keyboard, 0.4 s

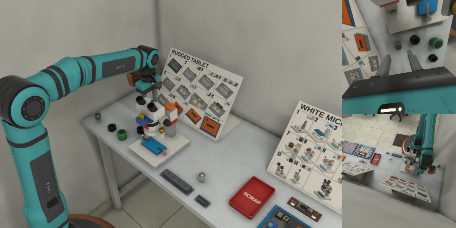R -117 800 1100, 0 100 0, -70 0 -72, 46. Base. Camera 934, -2 62 78, 100 3 0

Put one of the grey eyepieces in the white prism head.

> a1 f49 w5
